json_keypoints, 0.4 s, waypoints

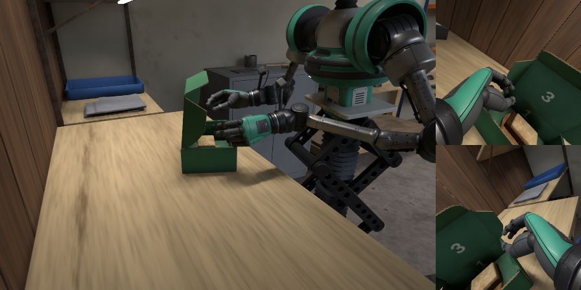R 472 -47 961, 84 44 -31, 50 -85 14, 14, tips 15 32 124, 25 61 126, 6 61 125, -10 41 63, -21 39 57. L 493 180 963, 78 -55 -30, -61 -78 -14, 13, tips 15 -33 124, 24 -61 126, 6 -61 125, -10 -41 63, -22 -40 57. Base. Camera 643 911 1241, -18 -90 -40, -98 20 -1
{"right": {"points": [371.6, -100.3, 997.9, 463.8, -32.5, 958.1, 480.9, -61.4, 963.0], "thumb": [14.9, 31.9, 123.7], "index": [25.3, 61.1, 126.1], "middle": [5.7, 60.7, 125.3], "ring": [-9.7, 41.2, 62.8], "little": [-21.2, 39.1, 56.8]}, "left": {"points": [400.0, 246.4, 997.9, 483.3, 167.0, 960.1, 503.4, 192.7, 964.9], "thumb": [15.2, -33.0, 124.4], "index": [24.5, -60.7, 126.0], "middle": [6.0, -61.1, 124.9], "ring": [-10.4, -41.2, 63.0], "little": [-21.9, -40.5, 56.6]}, "base": [0.0, 0.0, 0.000]}

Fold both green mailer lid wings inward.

{"right": {"points": [404.6, -157.7, 1062.3, 463.0, -61.8, 1013.3, 499.6, -94.6, 1017.3], "thumb": [14.9, 25.0, 124.1], "index": [23.9, 68.6, 124.8], "middle": [6.7, 68.4, 124.9], "ring": [-9.7, 40.1, 65.7], "little": [-21.5, 39.1, 59.7]}, "left": {"points": [457.5, 324.4, 1080.0, 498.7, 224.0, 1023.4, 538.4, 251.1, 1024.7], "thumb": [15.5, -25.6, 124.6], "index": [23.5, -68.7, 125.0], "middle": [6.0, -68.4, 124.7], "ring": [-10.5, -40.2, 65.4], "little": [-21.0, -39.4, 59.3]}, "base": [-0.1, -0.1, 0.000]}
